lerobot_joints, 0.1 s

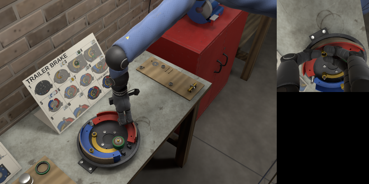R joints 88 22 -109 83 -69 0 22, 836 -85 80, 0 1 -100, -63 77 0, 4, tips 0 -15 158, 15 11 160, -15 12 160. Torso joints 895. Base. Camera 519 645 1140, 21 -63 -74, -95 -30 -1
{"j1.pos": 88.0, "j2.pos": 22.5, "j3.pos": -109.4, "j4.pos": 83.3, "j5.pos": -69.2, "j6.pos": 0.2, "j7.pos": 22.0, "grip.pos": 3, "thumb_x.pos": 0.0, "thumb_y.pos": -15.1, "thumb_z.pos": 157.7, "index_x.pos": 15.2, "index_y.pos": 11.5, "index_z.pos": 159.6, "middle_x.pos": -15.2, "middle_y.pos": 11.5, "middle_z.pos": 159.8, "t1.pos": 894.9, "forward.pos": 0.0, "left.pos": 0.0, "turn_left.pos": 0.0}

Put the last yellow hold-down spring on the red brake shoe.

{"j1.pos": 88.0, "j2.pos": 22.5, "j3.pos": -109.4, "j4.pos": 83.3, "j5.pos": -69.2, "j6.pos": 0.2, "j7.pos": 22.0, "grip.pos": 1, "thumb_x.pos": 0.0, "thumb_y.pos": -14.1, "thumb_z.pos": 157.7, "index_x.pos": 15.2, "index_y.pos": 10.0, "index_z.pos": 159.1, "middle_x.pos": -15.2, "middle_y.pos": 10.0, "middle_z.pos": 159.3, "t1.pos": 894.9, "forward.pos": 0.0, "left.pos": 0.0, "turn_left.pos": 0.0}
